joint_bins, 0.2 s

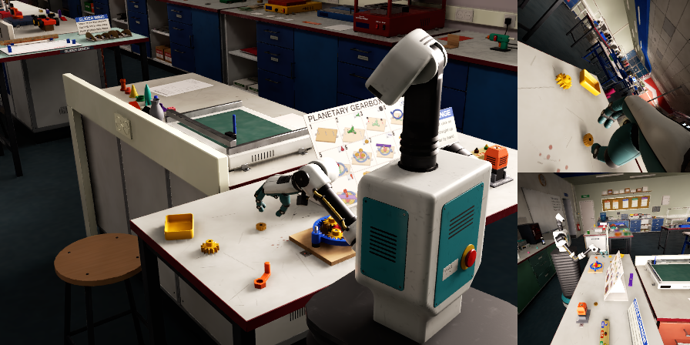R joints 25 8 101 18 -68 -30, 607 -248 99, 41 -13 -91, 83 47 31, 34, tips 15 22 124, 23 72 125, 6 72 125, -10 40 66, -22 39 59. Torso joints 420. Base. Camera -546 894 885, 67 -64 -38, -70 -71 -3

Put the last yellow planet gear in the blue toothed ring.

151 103 95 102 122 134 91 128 128 128 128 128 128 128 128 128 128 128 128 128 128 128 128 128 128 128
